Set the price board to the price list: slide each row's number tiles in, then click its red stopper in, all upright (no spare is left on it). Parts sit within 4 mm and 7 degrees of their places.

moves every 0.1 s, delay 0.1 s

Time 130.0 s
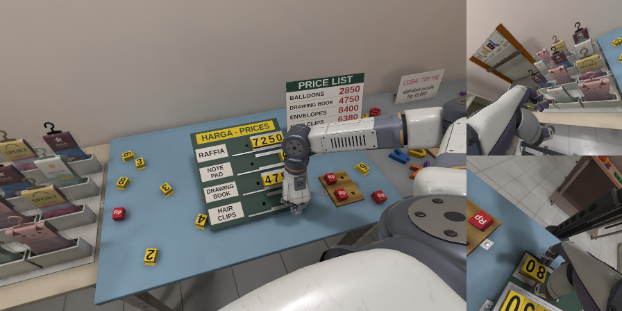C550 R550658342491594532522534408043t515518625i523576626m507576625r490541562l478539557e609565320 L365608271500600500570500429038t515480624i524427625m506427625r490459566l479461559e373554170 E469549

R459473499495521506500r500500502e489498511
R448478503494528508500r500500502l500500501
R445484506493533508500r500500502
R445489507492536509500
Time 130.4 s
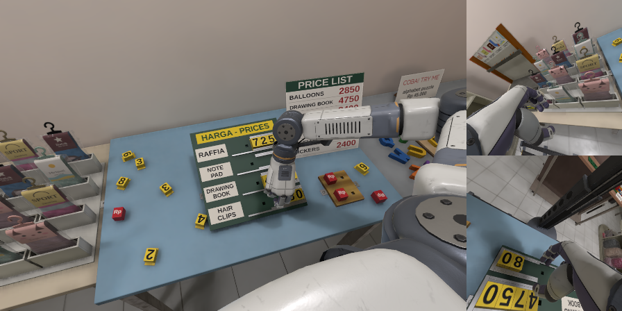C550 R535648342492595530494529405045t515517625i523577626m507577625r490540564l479539559e605564324 L365607271500600500571500429038t515480624i524427625m506427625r490459566l479461559e373554171 E469549

R447492509492538509500
R447494509492540509500
R448496509493541508500
R448498509493542508500
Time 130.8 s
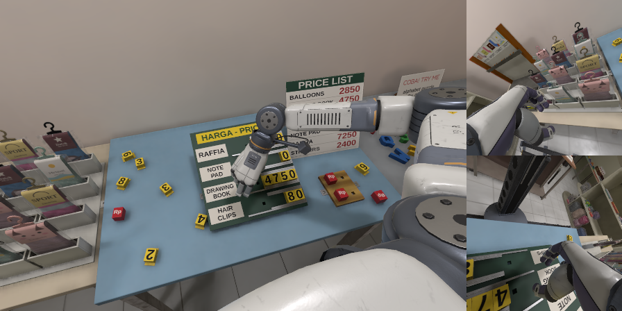C550 R513644345495597522443516419045t515517625i523577626m507577625r490541565l479539560e598568328 L365607271500600500570500429038t515480624i524427625m506427625r490459566l479461559e373554170 E469549

R449499509493542507500e483507509
R450499510493541506500e479506511
R451500510494541505500e477513509
R452502509495539505500e475528504
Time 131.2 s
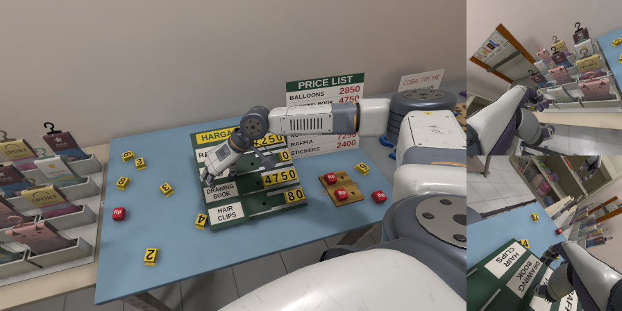C550 R492643348497599514407502464045t515517625i523577626m507577625r490541565l479539560e590572333 L365607271500600500570500429038t515480624i524427625m506427625r490459566l479461559e373554170 E469549

R451503508495539504500e470536501
R449505509495540503500e460537502
R447508511496540502500e450536501
R445513511496538501500
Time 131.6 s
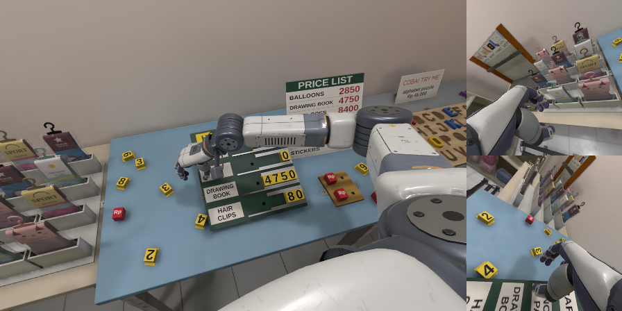C550 R472644352498600507402497518045t515517625i523577626m507577625r490541565l479539560e577584334 L365607271500600500571500429038t515480624i524427625m506427625r490459566l479461559e373554170 E469549

R447518510497535500500
R453527509497530499500
R464532507498524499500
R479530505500514500500
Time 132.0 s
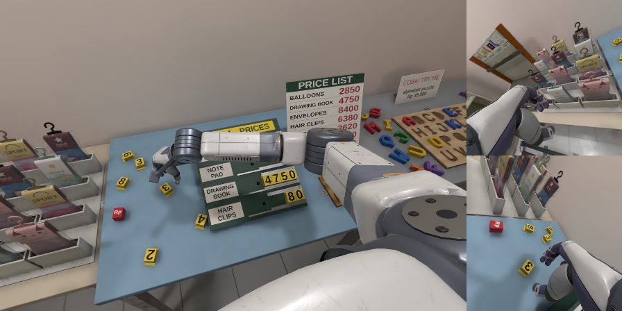C550 R451651356500600500422499562045t515517625i523577626m507577625r490541565l479539560e554597333 L366608271500600500571500429038t515480624i524427625m506427625r490459566l479461559e373554170 E469549

R492524502501506500500
R500513501
hold
hold
